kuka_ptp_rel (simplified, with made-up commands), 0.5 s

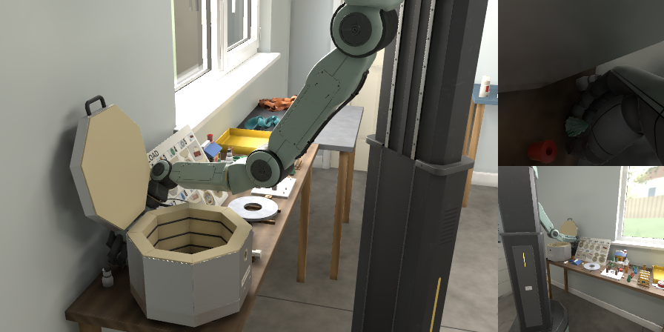R joints 57 25 55 43 -67 -115, 512 -433 29, 24 -31 -92, 79 61 0, 34, tips 19 30 149, 30 82 150, 8 83 150, -14 48 80. Torso joints 721. Base. Camera 834 891 846, -44 -81 -38, -88 47 1

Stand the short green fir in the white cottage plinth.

PTP_REL {A1 -0.02, A2 0.08, A3 -0.23, A4 0.05, A5 0.12, A6 -0.10}
GRIP(23.5)
SET_thumb({thumb_x -0.2, thumb_y 5.6, thumb_z 0.0})
SET_index({index_x 0.0, index_y -3.6, index_z 0.0})
SET_middle({middle_x 0.0, middle_y -6.1, middle_z 0.0})
